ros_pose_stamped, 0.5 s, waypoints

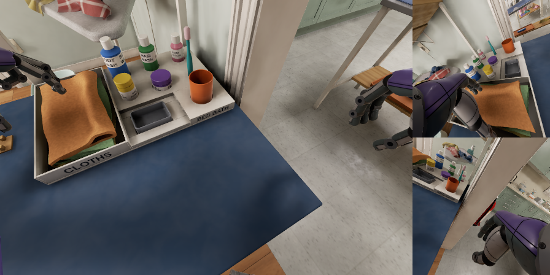R 405 -228 122, 0 0 -100, 94 35 0, 34, tips 15 22 124, 21 71 126, 4 71 125, -12 72 122. L 390 365 111, 0 0 -100, -94 33 -1, 92, tips 15 7 124, 24 -100 125, 6 -100 125, -10 -40 66. Base. Head 8 56. Camera 197 10 356, 55 8 -83, 14 -99 0
right_pose: {position: {x: 0.4049, y: -0.2282, z: 0.1219}, orientation: {x: -0.570, y: -0.822, z: -0.001, w: 0.001}}
right_gripper: {position: 0.0338}
right_thumb: {thumb_x: 0.0149, thumb_y: 0.0223, thumb_z: 0.1244}
right_index: {index_x: 0.0209, index_y: 0.0709, index_z: 0.1256}
right_middle: {middle_x: 0.0039, middle_y: 0.0714, middle_z: 0.1255}
right_ring: {ring_x: -0.0122, ring_y: 0.0717, ring_z: 0.1217}
left_pose: {position: {x: 0.3897, y: 0.3645, z: 0.1115}, orientation: {x: -0.579, y: 0.815, z: -0.003, w: 0.001}}
left_gripper: {position: 0.0924}
left_thumb: {thumb_x: 0.0151, thumb_y: 0.0071, thumb_z: 0.1242}
left_index: {index_x: 0.0239, index_y: -0.1001, index_z: 0.1251}
left_middle: {middle_x: 0.0064, middle_y: -0.1005, middle_z: 0.1254}
left_ring: {ring_x: -0.0100, ring_y: -0.0403, ring_z: 0.0657}
base: {forward: 0.0000, left: 0.0000, turn_left: 0.000}
head: {pan: 0.138, tilt: 0.978}

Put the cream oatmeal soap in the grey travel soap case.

right_pose: {position: {x: 0.4050, y: -0.2282, z: 0.1221}, orientation: {x: -0.570, y: -0.822, z: -0.001, w: 0.000}}
right_thumb: {thumb_x: 0.0148, thumb_y: 0.0216, thumb_z: 0.1245}
right_index: {index_x: 0.0209, index_y: 0.0708, index_z: 0.1257}
right_middle: {middle_x: 0.0039, middle_y: 0.0716, middle_z: 0.1256}
right_ring: {ring_x: -0.0124, ring_y: 0.0712, ring_z: 0.1219}
left_pose: {position: {x: 0.3771, y: 0.4454, z: 0.1058}, orientation: {x: -0.699, y: 0.715, z: 0.000, w: 0.004}}
left_thumb: {thumb_x: 0.0151, thumb_y: 0.0063, thumb_z: 0.1241}
left_index: {index_x: 0.0238, index_y: -0.1001, index_z: 0.1251}
left_middle: {middle_x: 0.0064, middle_y: -0.1006, middle_z: 0.1254}
left_ring: {ring_x: -0.0100, ring_y: -0.0402, ring_z: 0.0652}
head: {pan: 0.138, tilt: 0.975}
